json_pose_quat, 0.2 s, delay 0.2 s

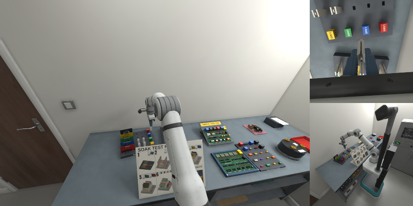R 707 66 186, 1 0 -100, 100 9 1, 13. Base. Camera 13 136 791, 86 -13 -49, -15 -99 0
{"arm": {"position": [0.707, 0.066, 0.186], "rotation": [0.002, 0.676, 0.737, 0.003], "gripper": 0.013}, "base": [0.000, 0.000, 0.000]}

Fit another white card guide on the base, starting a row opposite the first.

{"arm": {"position": [0.734, -0.029, 0.199], "rotation": [0.001, 0.703, 0.711, 0.003], "gripper": 0.000}}
